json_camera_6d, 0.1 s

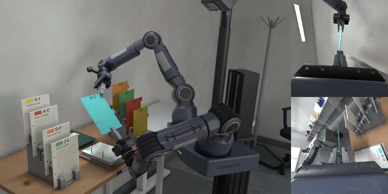R -233 -16 1493, 0 71 -70, -61 56 57, 14. L -161 160 1399, -55 -81 19, -61 55 56, 0. Base. Camera 746, 4 -96 -27
{"right": {"position": [-0.233, -0.016, 1.493], "rotation": [-0.793, -0.431, -0.430, -0.609, 0.556, 0.566], "gripper": 0.014}, "left": {"position": [-0.161, 0.160, 1.399], "rotation": [0.563, -0.196, 0.803, -0.613, 0.553, 0.564], "gripper": 0.000}, "base": [0.000, 0.000, 0.000]}

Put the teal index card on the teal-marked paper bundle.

{"right": {"position": [-0.233, -0.024, 1.502], "rotation": [-0.791, -0.434, -0.432, -0.612, 0.552, 0.566], "gripper": 0.014}, "left": {"position": [-0.158, 0.166, 1.399], "rotation": [0.563, -0.197, 0.803, -0.607, 0.561, 0.563], "gripper": 0.000}, "base": [0.000, 0.000, 0.000]}
